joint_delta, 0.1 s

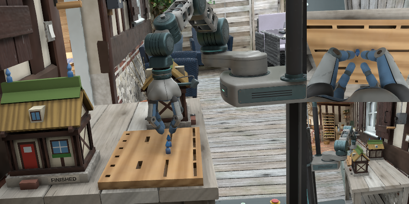R joints 43 -108 53 67 0 60 23, 389 338 91, 0 0 -100, 74 67 0, 28, tips 0 -24 158, 24 0 158, 0 24 157, -23 0 158. Torso joints 585. Base. Camera 337 1417 460, 8 -96 -25, -99 -5 -10

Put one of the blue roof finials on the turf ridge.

R502499502502500496500501t500500500i500500500m500501500r500500500 B500500500
